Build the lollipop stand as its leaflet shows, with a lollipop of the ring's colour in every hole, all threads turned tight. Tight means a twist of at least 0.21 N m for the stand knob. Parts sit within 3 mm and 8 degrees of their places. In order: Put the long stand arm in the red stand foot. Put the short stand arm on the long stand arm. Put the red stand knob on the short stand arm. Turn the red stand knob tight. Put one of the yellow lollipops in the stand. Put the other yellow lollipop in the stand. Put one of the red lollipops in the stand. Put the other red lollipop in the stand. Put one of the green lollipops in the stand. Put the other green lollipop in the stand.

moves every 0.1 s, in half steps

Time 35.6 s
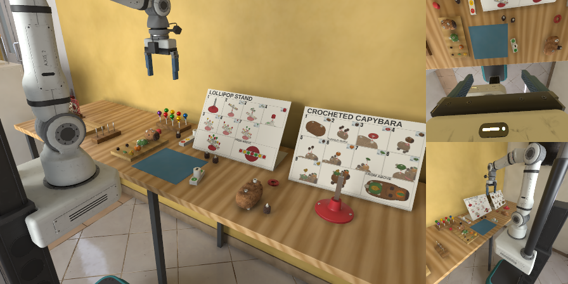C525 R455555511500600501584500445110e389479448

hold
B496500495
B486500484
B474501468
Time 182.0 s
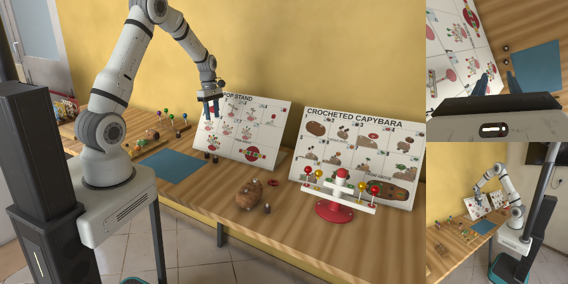C525 R497610553511599488428499431042e450499496

R431496576497490497500
R430496574497492497500
R430494574497492497500
R430498577499492496500
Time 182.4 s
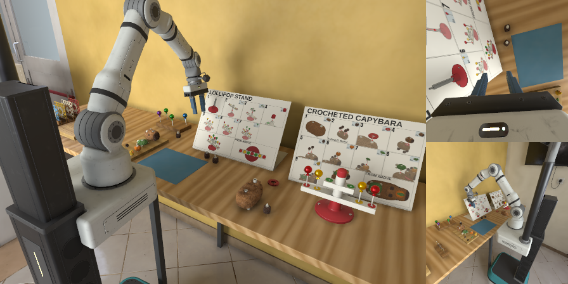C525 R482609570514598486433499426042e443502505

R433500577499492496500
R435506580497492497500
R439512582499490499500
R444520584500490497500
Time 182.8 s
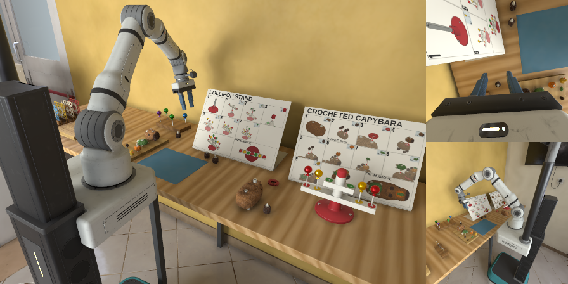C525 R468610588518597485438500422042e437510516

R444524584499492496500
R445526585497492497500
R446528587497492497500
R448528585499492496500
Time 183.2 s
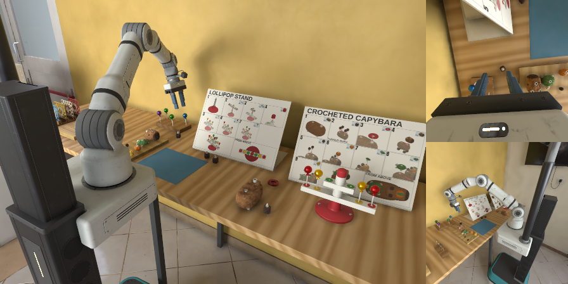C525 R457615604521597485442499419042e431525530

R446526584500492497500
R448528580
R454530574
R466534555
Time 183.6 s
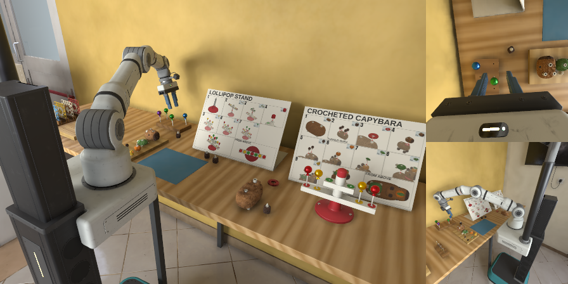C525 R445622624523596485445500416042e425549541

R479532533
R491518514
hold
hold
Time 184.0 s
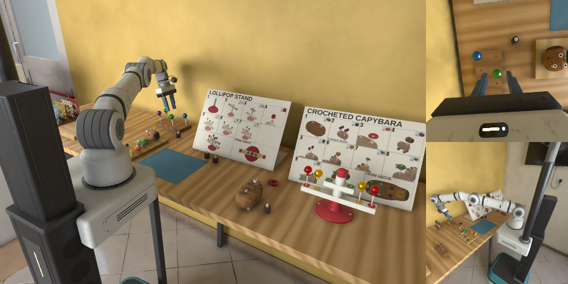C525 R442626628523596485445500416042e424561544

hold
R503524500
R501548499
R501556499499500499500
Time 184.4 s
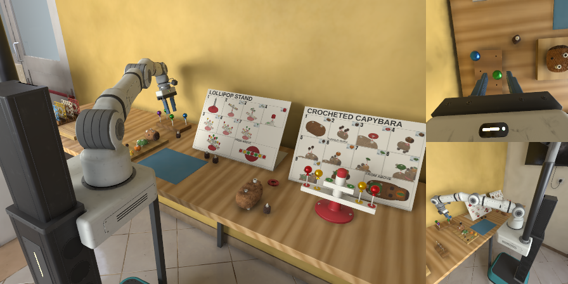C525 R442631628523596485445500416042e424563545

R500546500
R499526499
R500508500
hold
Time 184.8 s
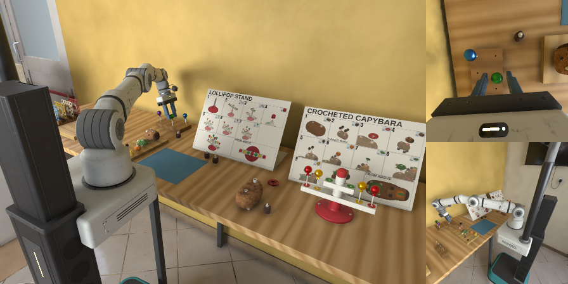C525 R442638628524596485445500416042e424566545

R500500500
R500500500500500500460
R500498500500500500460
R500498500500500500460
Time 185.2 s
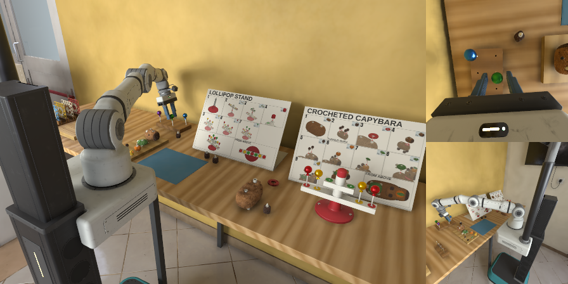C525 R442638628524596485445500416038e424567545

R499500499500500500462
hold
hold
hold
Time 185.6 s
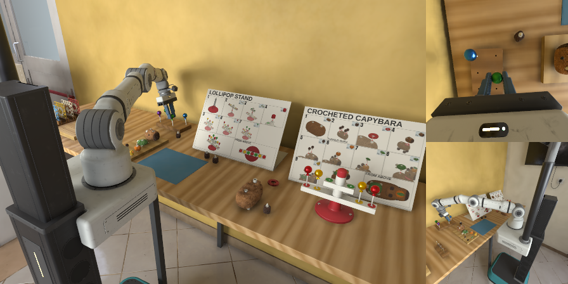C525 R442638628524596485445500416024e423566545

hold
R500474500
R502446496
R512420484
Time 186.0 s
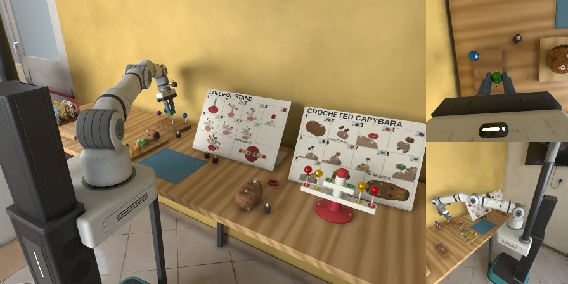C525 R442630627524596485446500416024e424563545

R523414466
R541426441
R553448419
R561462407
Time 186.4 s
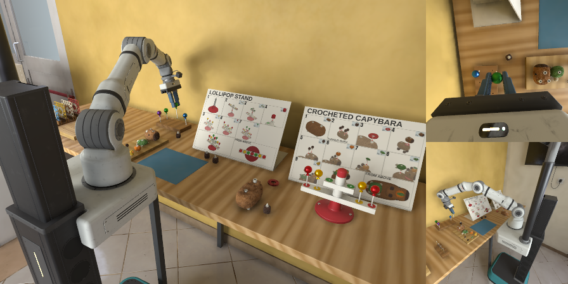C525 R452616614524596485446501416024e427536536

R563468405
R563472405
R563472405
R564472404
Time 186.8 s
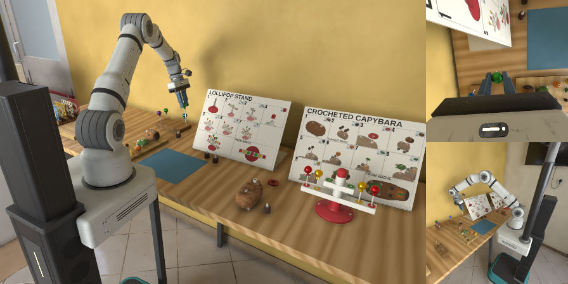C525 R466610593524596485445500416024e434515522

R564472407
R564472407499504501500
R563472405499508501500
R563472405500512500500
